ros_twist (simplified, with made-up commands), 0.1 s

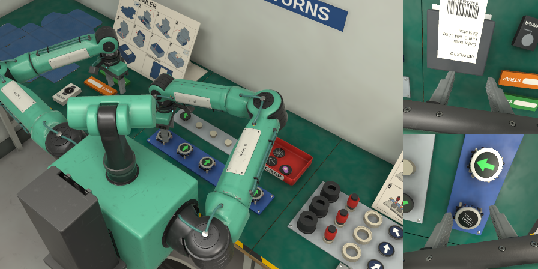R 417 205 63, 0 -1 -100, -90 -44 0, 61. L 426 456 132, 0 0 -100, 4 100 0, 53. Base. Camera -328 -562 1226, 52 42 -74, 62 -78 -2

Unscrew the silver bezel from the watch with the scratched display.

right_twist: {linear: {x: -0.005, y: 0.047, z: -0.003}, angular: {x: 0.03, y: 0.05, z: -0.06}}
right_gripper: {position: 0.061}
left_twist: {linear: {x: 0.000, y: 0.000, z: 0.000}, angular: {x: 0.00, y: 0.00, z: 0.00}}
left_gripper: {position: 0.053}
cmd_vel: {linear: {x: 0.000, y: 0.000}, angular: {z: 0.00}}
